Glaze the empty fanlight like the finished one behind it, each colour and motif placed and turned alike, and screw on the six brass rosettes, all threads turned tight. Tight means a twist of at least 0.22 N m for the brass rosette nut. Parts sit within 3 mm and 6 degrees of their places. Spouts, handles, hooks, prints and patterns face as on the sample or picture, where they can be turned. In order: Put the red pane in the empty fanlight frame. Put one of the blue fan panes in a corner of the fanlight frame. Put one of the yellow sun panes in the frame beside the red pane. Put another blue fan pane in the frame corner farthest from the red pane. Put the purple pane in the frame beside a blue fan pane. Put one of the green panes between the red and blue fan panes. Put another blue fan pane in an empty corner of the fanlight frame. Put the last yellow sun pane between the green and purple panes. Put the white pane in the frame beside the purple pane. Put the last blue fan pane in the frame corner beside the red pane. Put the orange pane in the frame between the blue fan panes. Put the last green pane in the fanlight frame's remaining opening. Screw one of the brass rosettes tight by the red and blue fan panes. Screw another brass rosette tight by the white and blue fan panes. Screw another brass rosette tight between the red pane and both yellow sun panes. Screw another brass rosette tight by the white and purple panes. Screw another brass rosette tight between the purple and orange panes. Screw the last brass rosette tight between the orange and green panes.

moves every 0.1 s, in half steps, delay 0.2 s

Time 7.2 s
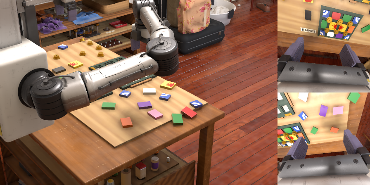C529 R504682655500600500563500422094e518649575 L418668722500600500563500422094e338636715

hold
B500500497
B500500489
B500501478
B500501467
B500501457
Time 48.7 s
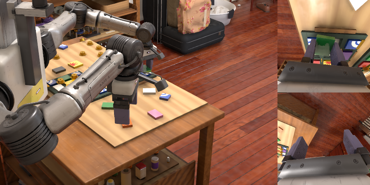C529 R490660509500600500482500402094e439636449 L502729721498600502417499444039e423668727

L473522577498488497500
L486532537499494498500
L497526509
hold
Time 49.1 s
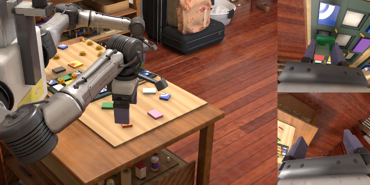C529 R490660509500600500482500402094e439636449 L496733738500600500422500437039e417670728

hold
hold
L501510502500498500500
L503522501
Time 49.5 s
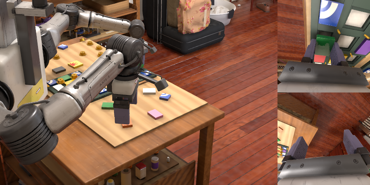C529 R490660509500600500482500402094e439636449 L496735738500600500422500437039e417670728

L500524500
L500518500
L500514500
L500510500500500500510
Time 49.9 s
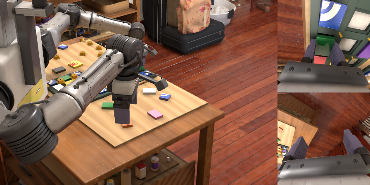C529 R490660509500600500482500402094e439636449 L496739738500600500423500436039e418670728

L500506500500500500507
hold
hold
hold
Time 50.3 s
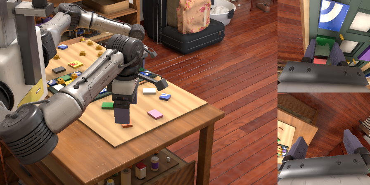C529 R490660509500600500482500402094e439636449 L496740738500600500423500436046e419670728

hold
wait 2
L500482500
L502464496500500500510
L513448475500494500500
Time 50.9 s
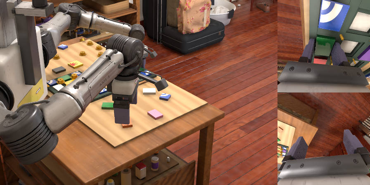C529 R490660509500600500482500402094e439636449 L496739738500600500423500436046e418670728

L524444449500490500500
L538460419500484500500
L547484399500480500500
L552500388500478500500
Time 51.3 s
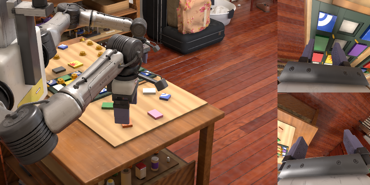C529 R490660509500600500482500402094e439636449 L502729725500600500429500430056e420668728

L552502388500478500500
L550500389500476500500
L550500389500476500500
Re500500500 L550500389498478501500e582480469
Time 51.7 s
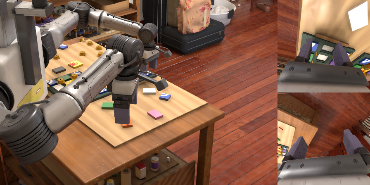C529 R490660509500600500482500402094e439636449 L513729702500600501441501419056e434666725

L551500391498478501500e585476462
L550500397500478500500e578478459
L544506405500480500500
L531514433499486498500
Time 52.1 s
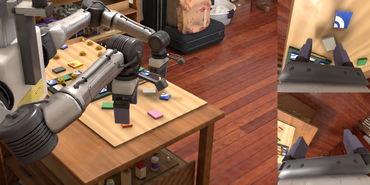C529 R490660509500600500482500402094e439636449 L523729680500600500455500411056e452662717

L516520461499492498500
L506518487
hold
hold
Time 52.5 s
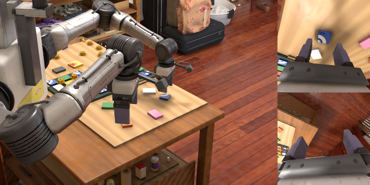C529 R490660509500600500482500402094e439636449 L527732673500600500460500408056e460662712

hold
hold
L499516498
L499532498
L500542500
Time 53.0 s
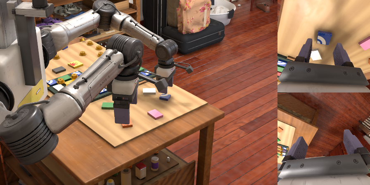C529 R490660509500600500482500402094e439636449 L527734673500600500460500409056e460662712

L500538500500500500475
L498530501
L498520501
L500510500
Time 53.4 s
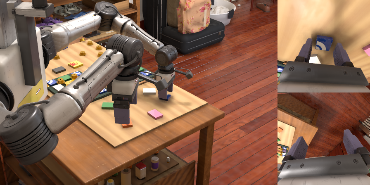C529 R490660509500600500482500402094e439636449 L527741672500600500460500409056e461664711

hold
hold
hold
hold
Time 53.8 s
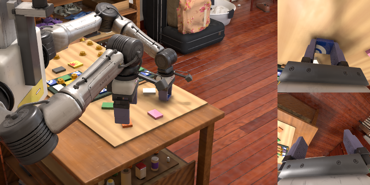C529 R490660509500600500482500402094e439636449 L527743673500600500460500409039e462665711

L500500500500500500490
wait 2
L500484500
L498464501
L484438515500492500500
L463426535500484500500e444480536
L434448564498474501500
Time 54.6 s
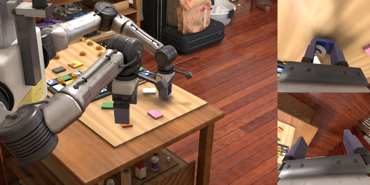C529 R490660508500600500482500402094e439636449 L525734674501600500463500407039e459663713

L413480582499466503500
L399502591501460502500
L399502591500460500500
L402500591500460500500
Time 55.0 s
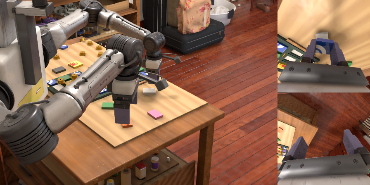C529 R490660509500600500482500402094e439636449 L509729689500600500483500401039e437665724

L402500591501460502500e369536522
L402500591501458502500e370538512
L401502590500460500500e375534502
L402500591500460500500e381528493
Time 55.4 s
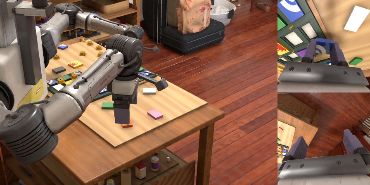C529 R490660509500600500482500402094e439636449 L488729708500600500513500401039e410672729

L402500591501460502500e389526486
L404500590500460500500e397520480
L404502590500460500500e404516476
L405504589501460502500e414514474
